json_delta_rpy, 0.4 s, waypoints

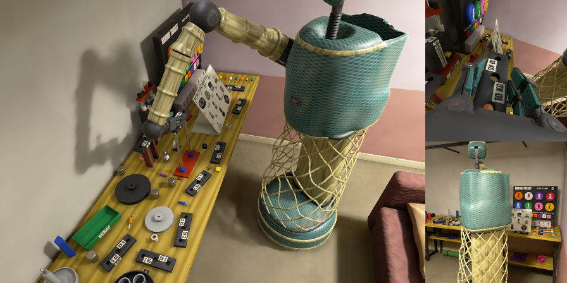R 669 -312 352, -69 -57 -45, -64 77 1, 56. Base. Camera 1043 710 1194, -35 -64 -69, -84 54 -7

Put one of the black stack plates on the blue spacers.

{"arm": {"position": {"x": -0.9, "y": -0.2, "z": -150.5}, "rotation": {"roll": -0.3, "pitch": 0.5, "yaw": 0.1}, "grip": 0.41}, "base": {"forward": 0.2, "left": 0.0, "turn_left": 0.0}}
